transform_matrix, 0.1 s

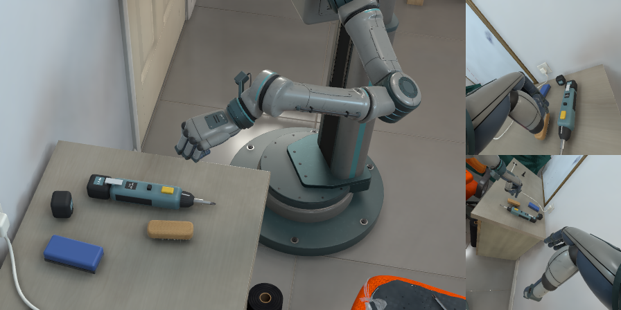R 416 120 294, 0 0 -100, 78 63 0, 93, tips 15 -10 122, 21 103 119, 4 105 123, -13 105 119, -28 101 98. L 526 514 147, 36 -6 -93, -93 -13 -35, 0, tips 22 -45 80, 18 -50 119, 6 -37 87, -9 -31 78, -20 -32 71. Camera 761 1555 1326, -20 -64 -74, -96 28 3
right matrix: -0.628 0.779 0.001 0.416 0.779 0.628 0.000 0.120 -0.001 0.001 -1.000 0.294; gripper: 0.093; thumb: 0.015 -0.010 0.122; index: 0.021 0.103 0.119; middle: 0.004 0.105 0.123; ring: -0.013 0.105 0.119; little: -0.028 0.101 0.098
left matrix: 0.101 -0.928 0.358 0.526 -0.989 -0.132 -0.063 0.514 0.106 -0.347 -0.932 0.147; gripper: 0.000; thumb: 0.022 -0.045 0.080; index: 0.018 -0.050 0.119; middle: 0.006 -0.037 0.087; ring: -0.009 -0.031 0.078; little: -0.020 -0.032 0.071

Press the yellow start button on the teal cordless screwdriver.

right matrix: -0.628 0.778 0.001 0.416 0.778 0.628 0.001 0.120 0.000 0.001 -1.000 0.294
left matrix: 0.016 -0.912 0.410 0.550 -0.995 -0.056 -0.085 0.514 0.101 -0.406 -0.908 0.117; thumb: 0.021 -0.045 0.080; index: 0.017 -0.049 0.119; middle: 0.006 -0.036 0.087
